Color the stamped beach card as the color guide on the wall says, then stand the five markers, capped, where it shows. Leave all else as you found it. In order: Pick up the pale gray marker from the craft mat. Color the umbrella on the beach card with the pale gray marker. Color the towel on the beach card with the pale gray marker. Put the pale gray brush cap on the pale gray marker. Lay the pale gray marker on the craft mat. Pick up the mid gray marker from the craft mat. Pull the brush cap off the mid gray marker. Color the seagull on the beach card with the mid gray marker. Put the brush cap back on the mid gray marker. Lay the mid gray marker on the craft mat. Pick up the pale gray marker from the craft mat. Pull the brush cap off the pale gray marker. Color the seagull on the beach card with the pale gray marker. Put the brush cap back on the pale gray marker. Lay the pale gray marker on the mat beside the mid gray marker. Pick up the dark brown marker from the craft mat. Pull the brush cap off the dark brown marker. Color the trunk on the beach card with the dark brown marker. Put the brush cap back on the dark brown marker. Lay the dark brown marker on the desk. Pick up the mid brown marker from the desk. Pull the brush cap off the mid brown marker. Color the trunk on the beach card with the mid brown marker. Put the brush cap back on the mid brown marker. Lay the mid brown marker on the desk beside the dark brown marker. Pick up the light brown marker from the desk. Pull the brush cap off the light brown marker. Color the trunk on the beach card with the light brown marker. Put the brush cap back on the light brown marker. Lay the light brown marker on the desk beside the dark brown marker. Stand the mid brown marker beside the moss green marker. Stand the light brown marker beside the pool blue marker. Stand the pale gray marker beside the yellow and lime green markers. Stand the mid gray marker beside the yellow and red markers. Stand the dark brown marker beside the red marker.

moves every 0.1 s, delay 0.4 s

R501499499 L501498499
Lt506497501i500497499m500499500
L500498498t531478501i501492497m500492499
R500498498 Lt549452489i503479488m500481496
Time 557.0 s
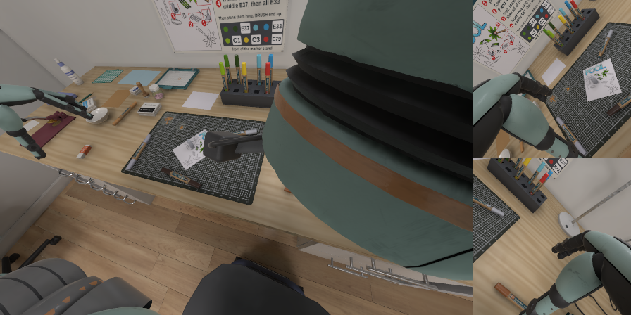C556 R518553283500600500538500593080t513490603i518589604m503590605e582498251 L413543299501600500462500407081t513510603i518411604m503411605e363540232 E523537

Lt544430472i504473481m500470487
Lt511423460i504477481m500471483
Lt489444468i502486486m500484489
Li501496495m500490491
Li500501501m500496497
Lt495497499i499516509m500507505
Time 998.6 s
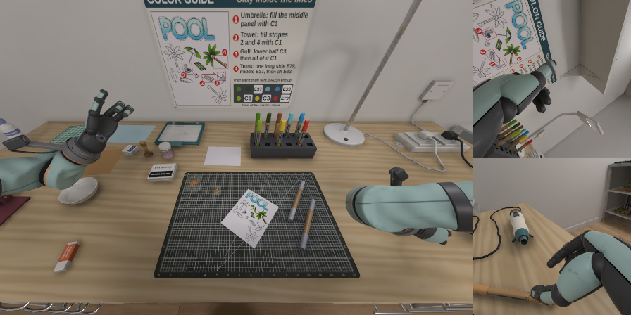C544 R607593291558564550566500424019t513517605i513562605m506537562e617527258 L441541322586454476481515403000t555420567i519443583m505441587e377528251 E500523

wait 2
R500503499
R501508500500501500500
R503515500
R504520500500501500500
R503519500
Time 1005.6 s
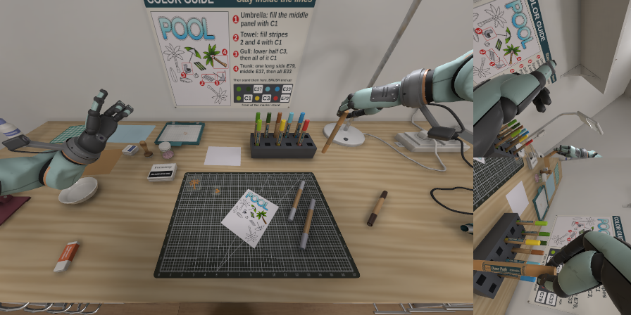C544 R570550343509576564405488528000t514533604i514551606m506538553e623522245 L441541322586454476481515403000t555420567i519443583m505441587e377528251 E500523

Rt502510497i500491497
hold
hold
hold
hold
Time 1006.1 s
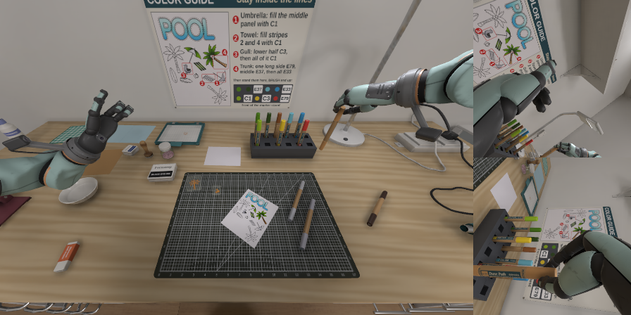C544 R569550344509575565407483532000t512531604i514551605m506538553e623522245 L441541322586454476481515403000t555420567i519443583m505441587e377528251 E500523

R500498503499500499500
R501499509498500499500t502508497i501492498
R501499517496500499500t502507498i501494498
R501499525495500498500
R501499531495500498500t502508498i501493498
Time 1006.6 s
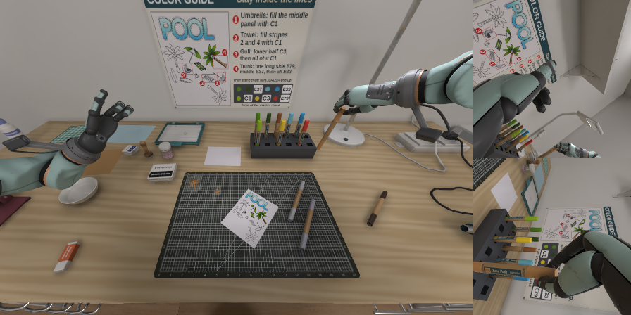C544 R569550344509575565407483532000t512531604i513551605m506538553e623522245 L441541322586454476481515403000t555420567i519443583m505441587e377528251 E500523

R501500533496500498500i501492498
R501500533t501509497e476503531
R501500534500501499500t501510496i502490497
R500499534t501511496i502489497
R500501532t501510497
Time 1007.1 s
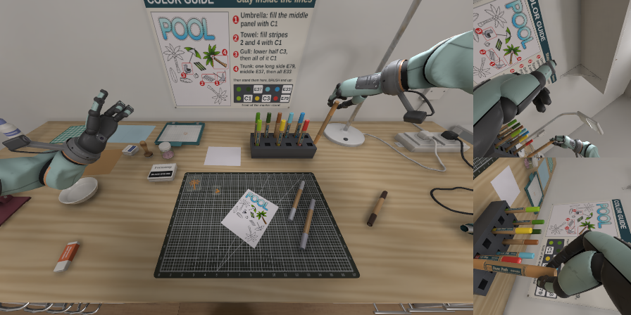C544 R569550355511580559406488533001t513531604i513552605m506538553e616522256 L441541322586454476481515403000t555420567i519443583m505441587e377528251 E500523

R500509524t501509497
R500516515i501490497
R501514507
R501508500t501507498i501493498
R500503498t500504499i501496499m500500501
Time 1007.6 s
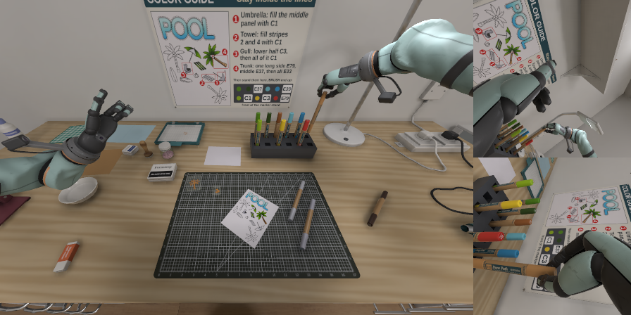C544 R570551374512581557406490534000t514532604i513552606m506538553e602525272 L441541322586454476481515403000t555420567i519443583m505441587e377528251 E500523

R500500498m500499503
hold
hold
hold
hold
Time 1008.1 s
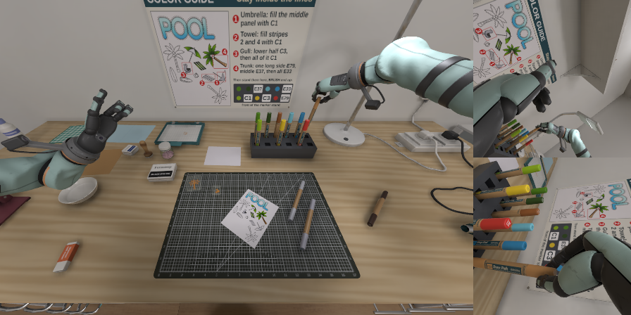C544 R570558379512581557406490534001t514531605i513552606m506538553e600529276 L441541322586454476481515403000t555420567i519443583m505441587e377528251 E500523

R500499497499500499500m499500501
R501500497498500497500
R501502497
R500504497499500498500
R501505498
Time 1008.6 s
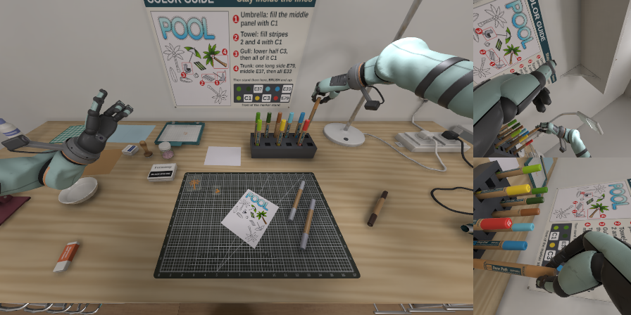C544 R570558379512581558406490534001t513531605i513552606m506537555e600529276 L441541322586454476481515403000t555420567i519443583m505441587e377528251 E500523

R500505498
hold
hold
hold
hold
